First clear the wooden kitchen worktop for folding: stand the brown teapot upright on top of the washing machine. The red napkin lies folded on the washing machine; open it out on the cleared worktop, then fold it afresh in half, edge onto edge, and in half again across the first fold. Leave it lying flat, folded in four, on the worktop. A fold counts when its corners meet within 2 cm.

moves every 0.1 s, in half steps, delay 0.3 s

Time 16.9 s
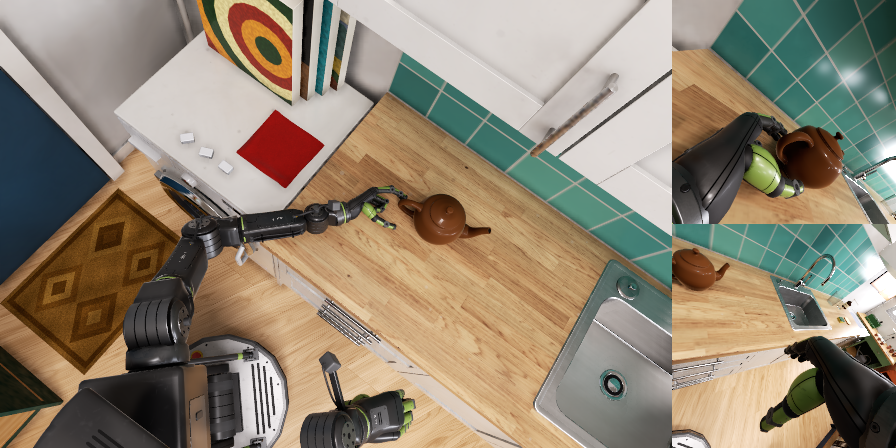C571 R538719233500600500599500515096t515488623i521606624m504606625r487607622l472604602e520675152 L569774347593505464464500407073t515497625i523409625m506409625r490460566l479461559e441770324

Le508508490
hold
L498496500
hold
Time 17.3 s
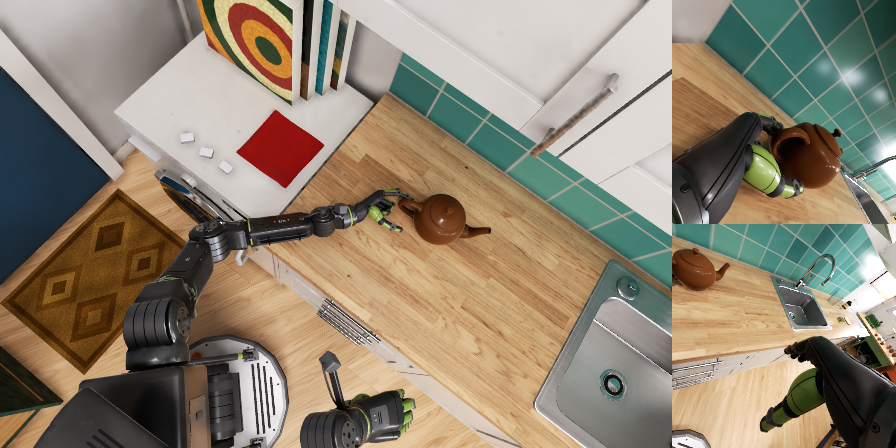C571 R538719234500600500599500515096t515488623i521606624m504606625r487607622l472604602e520675152 L573774346593505464464500407073t515497625i523409625m506409625r490460566l479461559e446772322

Lt498509500i498507500m498508500
Lt498510500i498515501m497513501
Li501508502m497510502
Li501518498m500517496
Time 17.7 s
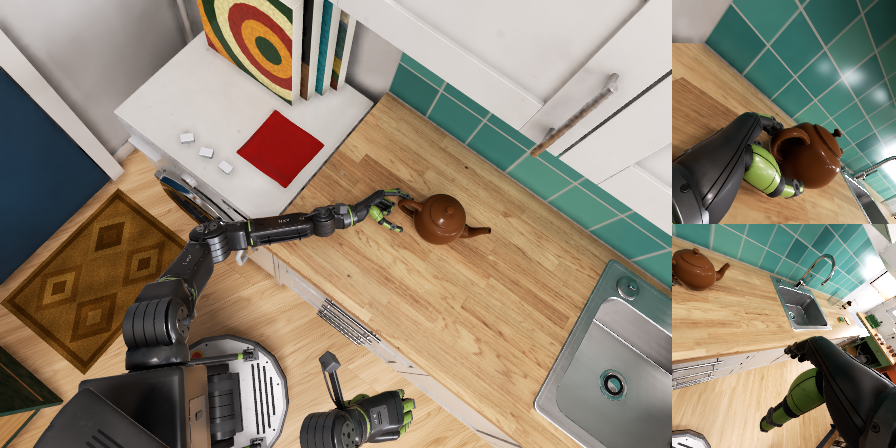C571 R538719234500600500599500515096t515488623i521606624m504606625r487607622l472604602e520675152 L573774346593505464464500407073t515498625i523409625m506410625r490460566l479461559e446772321

Li501518497m501517495
Li501518497m502517495
Li499517495m501516493
Li498516494m501515493
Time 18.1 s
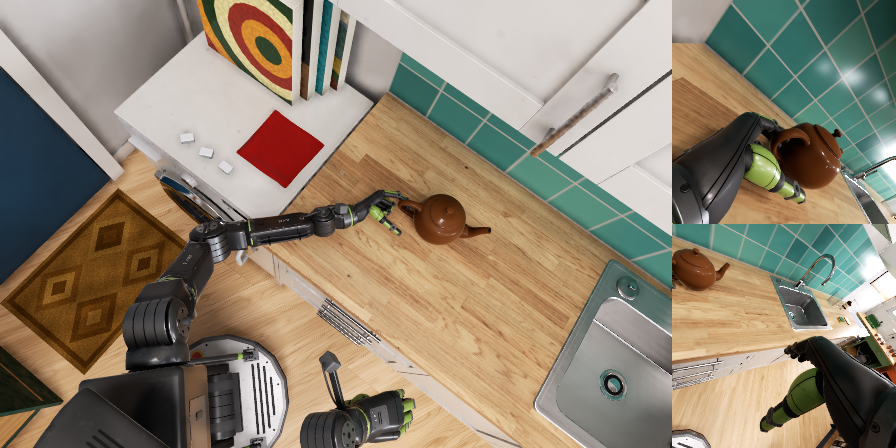C571 R538719234500600500599500515096t515488623i521606624m504606625r487607622l472604602e520675152 L573774346593505464464500407065t513507624i523427626m504427625r490460566l479461559e446772321

Li497516493m500515492
Li498515492m500514491
Li498514490m500513490
L496498498i499510492m499513490
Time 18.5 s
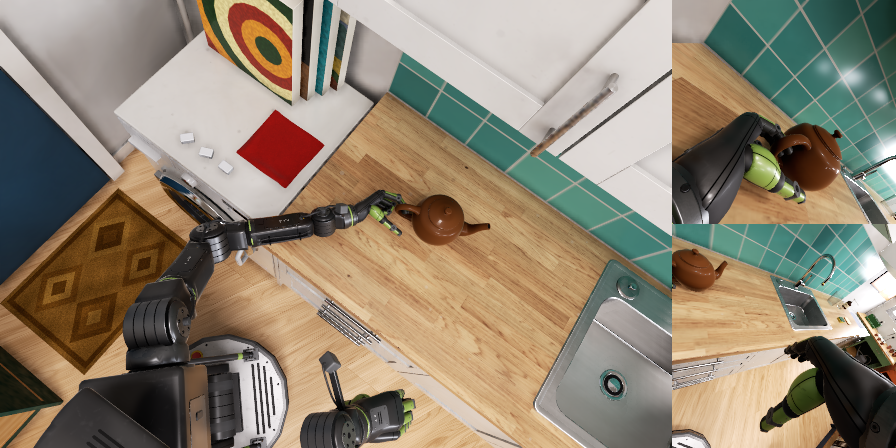C571 R538719233500600500599500515096t515488623i521606624m504606625r487607622l472604602e520675152 L573774346593505464464500407045t513507624i522450619m506444619r490460566l479461559e446772321

Li499506493m499510491
Li499504494
Li500502495
Li500502495
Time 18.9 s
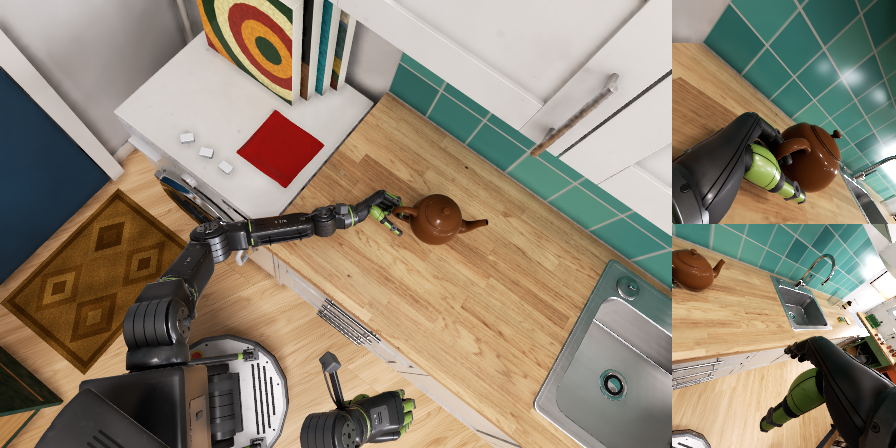C571 R538719233500600500599500515096t515488623i521606624m504606625r487607622l472604602e520675152 L574774346593505464464500407031t513507624i519466609m505457611r490460566l479461559e446772321

Li500501495
Li500501495
L498500498i500501495
Li500501495
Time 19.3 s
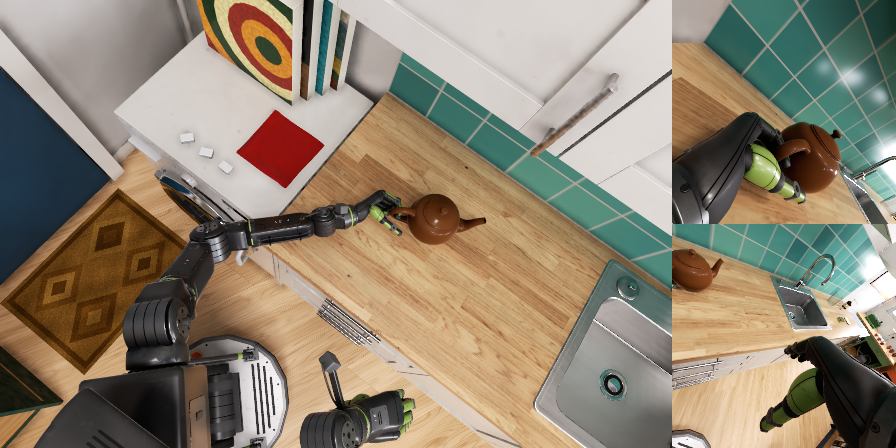C571 R538719234500600500599500515096t515488623i521606624m504606625r487607622l472604602e520675152 L573774346593505464464500407027t513507624i519469601m505460607r490460566l479461559e446772321

L500498496i500501495
R498498498 L502498496i500501495m500503497
L502498496i499501495m500505495
L502498496i499500495m501505494
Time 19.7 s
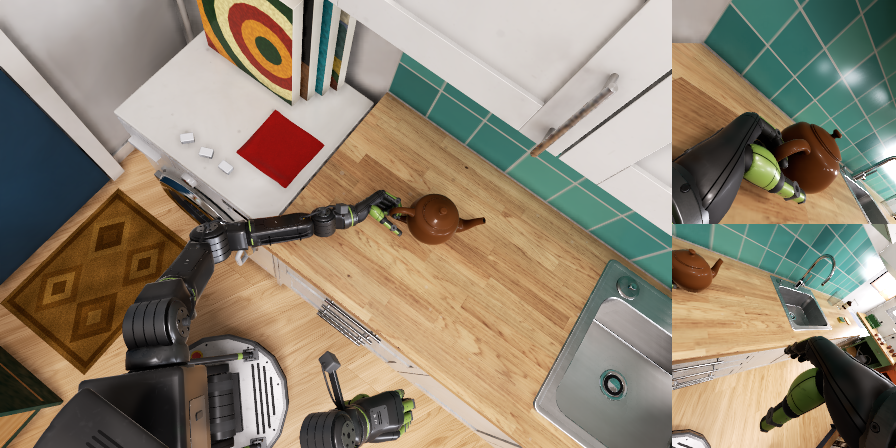C571 R538719234500600500599500515096t515488623i521606624m504606625r487607622l472604602e520675152 L574774346593505464464500407027t513507624i519470595m505461606r490460566l479461559e446772321

L502498496i499500495m502505493
L502496496i499499495m502505493
L504496496i500499495m502504494
L504496496i501499495m502503495
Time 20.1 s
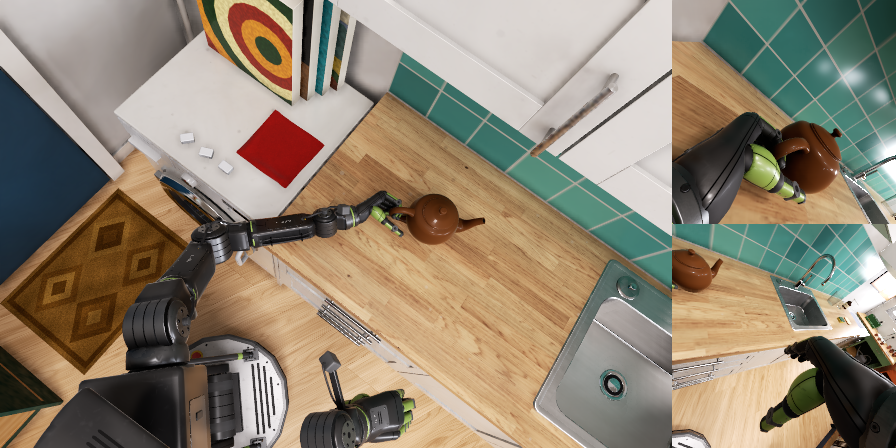C571 R538719234500600500599500515096t515488623i521606624m504606625r487607622l472604602e520675153 L575774345593506464464500407024t513507624i518471589m506465601r490460566l479461559e447772321

L504494494i502500495m502502496
L502494494i502500494m502502496
Li501501493m501502498
L500494496m501501499
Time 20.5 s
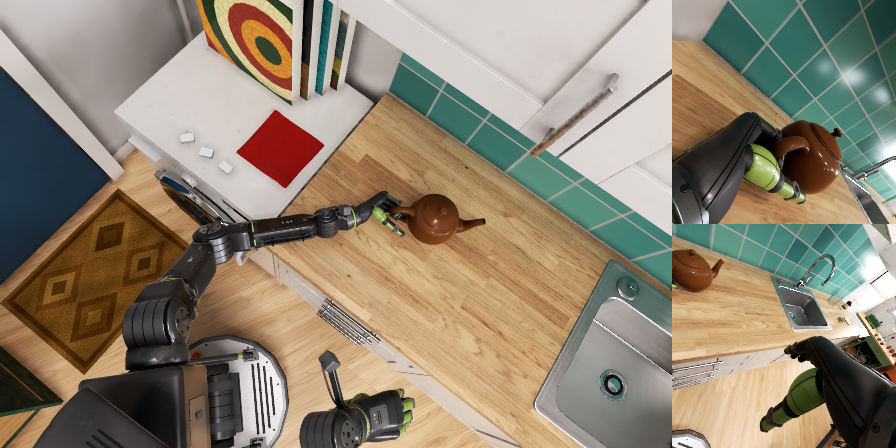C571 R538719234500600500599500515096t515488623i521606624m504606625r487607622l472604602e520675153 L575775345593506465464500407023t513507624i519470586m508469597r490460564l479461559e448772321

Li500501494m500500501r501501502
Lm500499501
Li500501494m501500500
Lm501500499r500501501
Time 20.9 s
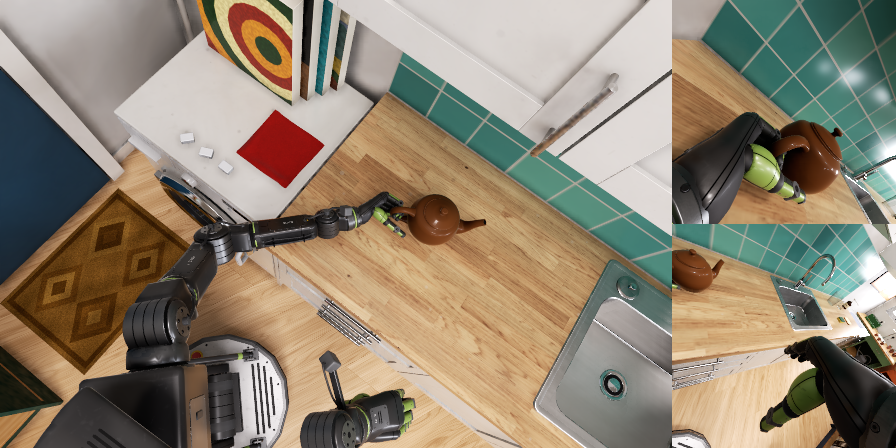C571 R538719234500600500599500515096t515488623i521606624m504606625r487607622l472604602e520675152 L576775345593506465464500407023t513507624i520470584m509469596r490460564l479461559e449772320

L498490498500500496500
L498486498498500494500i500501494
L498480496496500492500
L498474496496500488500i500502493
